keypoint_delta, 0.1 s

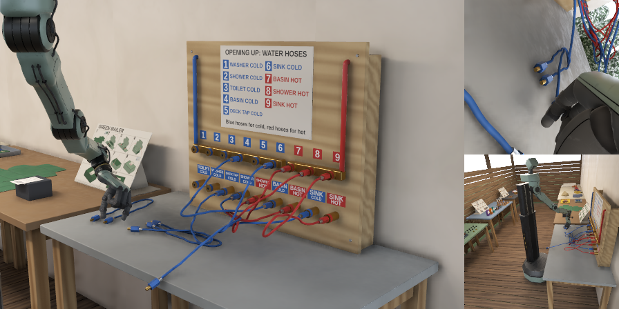R -440 651 2079, -14 88 -44, 91 -6 -42, 47, tips 21 11 149, 19 102 150, 8 53 90, -14 49 80. Base. Camera 683, 0 20 98, 100 1 0

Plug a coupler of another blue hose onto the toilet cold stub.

R500505501500500500498498497t500500500i500500500m500500499r500500500 B500500500
